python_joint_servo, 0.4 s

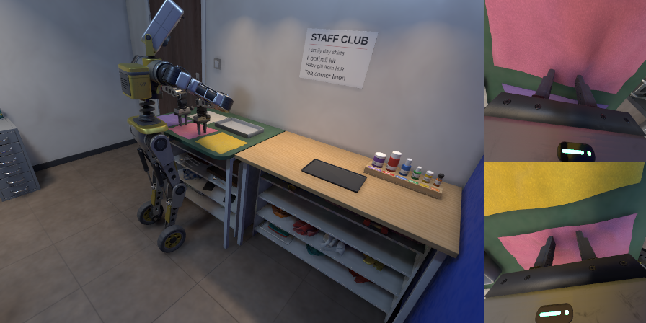R joints 60 31 -97 113 56 -80 -12, 310 -80 821, 0 0 -100, -99 -15 0, 41. L joints 52 42 -92 122 -129 82 2, 284 130 822, 0 0 -100, -99 -15 0, 40. Torso joints 473. Base. Camera -572 -1420 1451, 61 64 -47, 74 -67 6
right.servo_j([1.040, 0.547, -1.700, 1.977, 0.984, -1.401, -0.207])
right.gripper.move(0.041)
left.servo_j([0.914, 0.740, -1.613, 2.128, -2.245, 1.434, 0.028])
left.gripper.move(0.040)
torso.move(0.473)
base.move(0.000, 0.000, 0.000)

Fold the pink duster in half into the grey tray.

right.servo_j([1.035, 0.545, -1.703, 1.969, 0.979, -1.395, -0.210])
left.servo_j([0.910, 0.739, -1.616, 2.122, -2.249, 1.429, 0.026])
